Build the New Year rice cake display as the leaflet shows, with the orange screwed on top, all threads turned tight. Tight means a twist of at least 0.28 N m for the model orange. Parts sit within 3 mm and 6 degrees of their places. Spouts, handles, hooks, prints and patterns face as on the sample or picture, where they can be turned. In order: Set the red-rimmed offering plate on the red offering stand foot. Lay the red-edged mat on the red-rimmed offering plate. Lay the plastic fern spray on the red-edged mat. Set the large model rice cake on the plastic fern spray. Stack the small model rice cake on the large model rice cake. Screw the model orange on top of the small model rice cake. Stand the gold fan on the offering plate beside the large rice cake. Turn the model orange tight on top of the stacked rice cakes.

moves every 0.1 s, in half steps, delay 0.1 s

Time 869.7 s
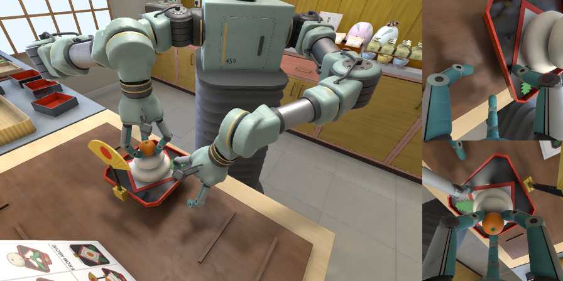C539 R464590347500600499401500515038t500475646i523513646m476516645e405548382 L491612337456588517418453533077t500546646i541476646m460477647e579545358

R500490504t500491501i507504501m493502501 L515488526
Ri505503501m496501501 L517494530500496500500
R501494502500512500500t500498501 L517498530500494500500
R501496502500530500500 L513502527500494500500
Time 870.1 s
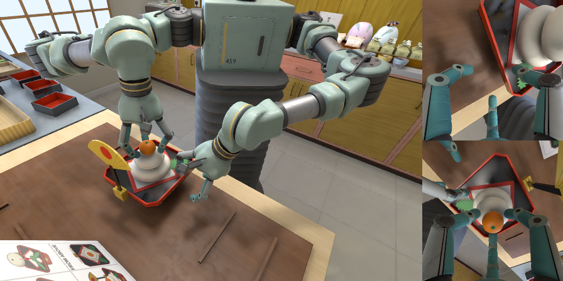C539 R463589347500600500401500515052t500466647i529517646m470518646e405547382 L493610340456588516418453532078t500547646i541476646m460477647e583544358

R501498502500560500500m500499500 L508502523
R501498502500590500500 L505502516
R502498503500612500500t500499499 L504502509500498500500
R502496503499624498500 L503500508
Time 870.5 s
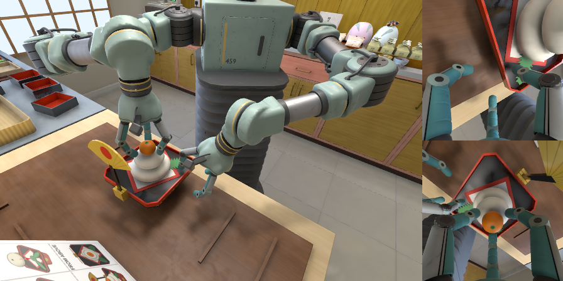C539 R463589347499600500408500540052t500466647i529517647m470517646e405545382 L494611343456588515417453530078t500547646i541476646m460477647e586544358

R504496502499628498500
R503496501499630498500
R501496502500630500500
R501496502500630500500
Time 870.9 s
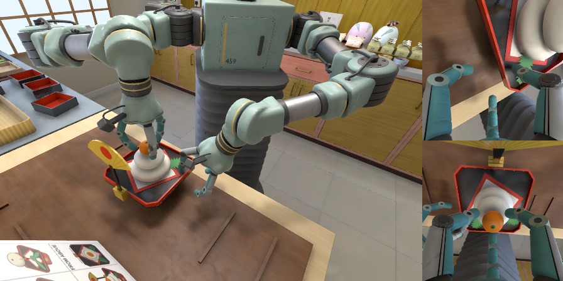C539 R463589347500600500456500590053t500465646i529517647m470517646e404540383 L495611344456588515417453529078t500547646i541476646m460477647e586544358

R502498503500630500500
R502498503500630500500
R502498503499632498500
R501496502499632498500
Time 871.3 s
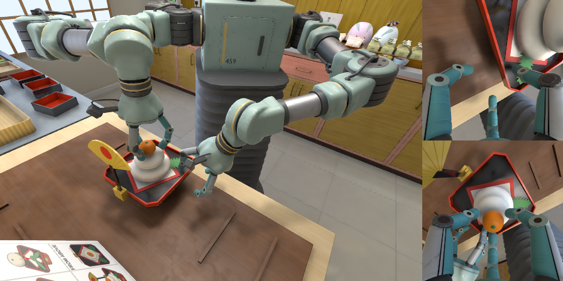C539 R463589347499600500526500596053t500465646i529517647m470517646e404536383 L495611344456588515417453529078t500547646i541476646m460477647e586544358

R501496502499630498500
R501496502500630500500
R502496503500630500500
R504496502500630500500
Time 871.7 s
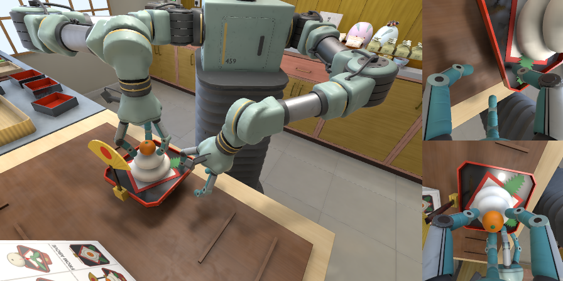C539 R463589347500600499584500554053t500465646i529517647m470517646e403531384 L495611344456588515417453529078t500547646i541476646m460477647e586544358

R504496502500630500500
R501498502499630498500
R501498502499630498500
R501498502499630498500
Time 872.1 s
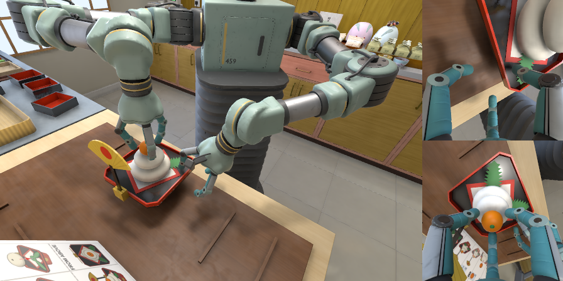C539 R464589347499600500599500485053t500465646i529517647m470517646e404527384 L495611344456588515417453529078t500547646i541476646m460477647e586544358

R502496503500620500500
R502496503500600500500
R502496503500570500500
R502498503500540500500
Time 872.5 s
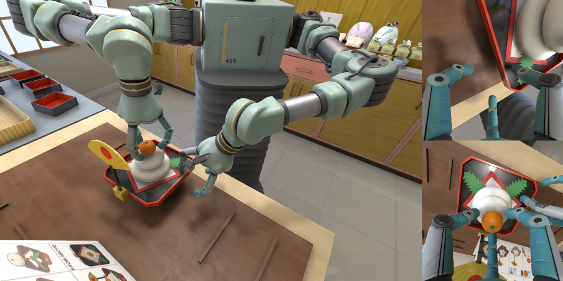C539 R463589347499600500567500426053t500465646i529517647m470517646e404523384 L495611344456588515417453529078t500547646i541476646m460477647e586544358

hold
hold
hold
hold
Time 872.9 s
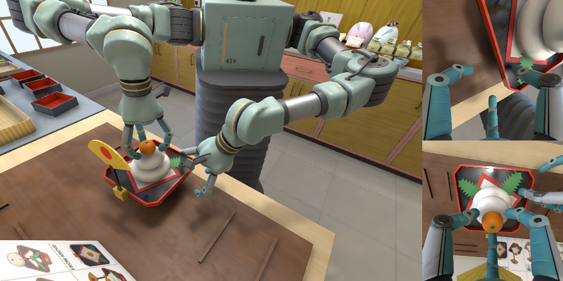C539 R463589347499600500553500415053t500465646i529517647m470517646e404522384 L495611344456588515417453529078t500547646i541476646m460477647e586544358

hold
hold
R501498502 L501498502
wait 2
L501498502
hold
R502498503
hold
Rt500504500i496498500m504498500
R505496504
R506496506t500504500i496498500m504498500
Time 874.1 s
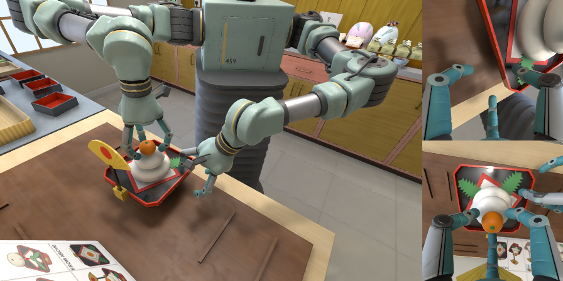C539 R463589347499600500553500415052t500466646i529517647m470517646e404523384 L494611344456588515417453529078t500547646i541476646m460477647e586544358

Rt500504500i496498500m504498500
Rt500504500i496498500m504498500
Rt500504500i496498500m504498500
Rt500504500i496497500m499500500
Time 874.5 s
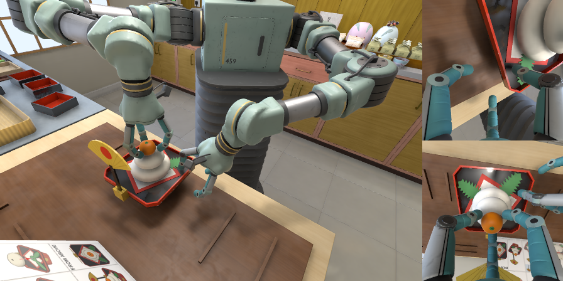C539 R464589348499600500553500415041t500471646i524514647m475515647e405522384 L494611344456588515417453529078t500547646i541476646m460477647e586544358

Rt500504500i496497500m499500500
R502498503t500499500i500499500m501499500
R502500503t500512495i484491492m519489492
R501502502t500523489i472484482m532482482
Rt500525488i470483480m533481480
